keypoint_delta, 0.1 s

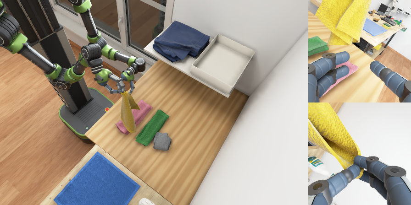R -120 818 562, 83 29 -48, 51 -74 44, 0, tips 0 -4 144, 12 0 146, -12 2 145. L -137 1056 709, -12 23 -97, -95 -30 5, 30, tips 0 24 146, 12 -23 146, -12 -22 147. Base. Camera 1241, 4 85 52, 100 -5 0

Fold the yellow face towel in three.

R492504497511493512507488507t500527482i500477486m500478488 L510498499486504505488523507t500501500i500500500m500500500 B500500500
